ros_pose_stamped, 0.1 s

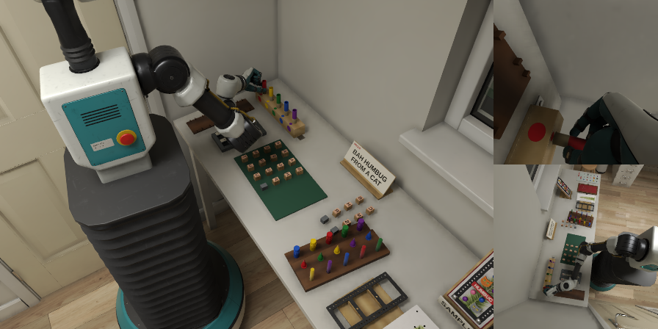R 379 -585 836, -14 -81 -57, 98 -20 5, 4, tips 15 33 124, 16 61 126, 6 44 70, -10 40 62, -21 38 54. Base. Camera -881 -93 1850, 65 -20 -74, -36 -93 -7
pose: {position: {x: 0.3788, y: -0.5853, z: 0.8355}, orientation: {x: 0.695, y: 0.550, z: -0.344, w: 0.311}}
gripper: {position: 0.0042}
thumb: {thumb_x: 0.0149, thumb_y: 0.0333, thumb_z: 0.1240}
index: {index_x: 0.0157, index_y: 0.0614, index_z: 0.1256}
middle: {middle_x: 0.0061, middle_y: 0.0435, middle_z: 0.0702}
ring: {ring_x: -0.0097, ring_y: 0.0399, ring_z: 0.0616}
little: {little_x: -0.0208, little_y: 0.0382, little_z: 0.0544}
base: {forward: 0.0000, left: 0.0000, turn_left: 0.000}

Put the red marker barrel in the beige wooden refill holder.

pose: {position: {x: 0.3796, y: -0.5832, z: 0.8379}, orientation: {x: 0.695, y: 0.550, z: -0.344, w: 0.311}}
gripper: {position: 0.0087}
thumb: {thumb_x: 0.0149, thumb_y: 0.0293, thumb_z: 0.1240}
index: {index_x: 0.0147, index_y: 0.0654, index_z: 0.1256}
middle: {middle_x: 0.0061, middle_y: 0.0434, middle_z: 0.0702}
ring: {ring_x: -0.0098, ring_y: 0.0400, ring_z: 0.0617}
little: {little_x: -0.0198, little_y: 0.0381, little_z: 0.0549}
base: {forward: 0.0001, left: -0.0001, turn_left: 0.000}
